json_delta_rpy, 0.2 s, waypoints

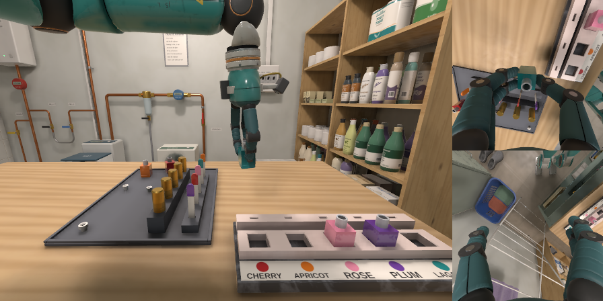R 329 -270 377, 0 0 -100, 0 100 0, 126, tips 0 -75 146, 12 74 147, -12 74 147. L 460 299 143, 10 0 -99, -59 -81 -6, 23, tips 0 19 145, 12 -21 147, -12 -21 146. Base. Head 45 14. Camera 174 67 236, 68 69 -25, 71 -70 0

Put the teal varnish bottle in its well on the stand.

{"right": {"position": {"x": 0.0, "y": -0.1, "z": 0.0}, "rotation": {"roll": 0.1, "pitch": 0.0, "yaw": 0.0}, "index": {"index_x": 0.0, "index_y": -0.1, "index_z": 0.0}, "middle": {"middle_x": 0.0, "middle_y": -0.1, "middle_z": 0.0}}, "left": {"position": {"x": 18.1, "y": -53.0, "z": 0.0}, "rotation": {"roll": 0.0, "pitch": -0.7, "yaw": -2.0}, "grip": 0.07, "thumb": {"thumb_x": 0.0, "thumb_y": -12.8, "thumb_z": -5.2}, "index": {"index_x": 0.0, "index_y": 10.1, "index_z": -3.4}, "middle": {"middle_x": 0.0, "middle_y": 10.1, "middle_z": -3.0}}, "base": {"forward": -0.1, "left": 0.1, "turn_left": 0.0}, "head": {"pan": -0.1, "tilt": 0.0}}
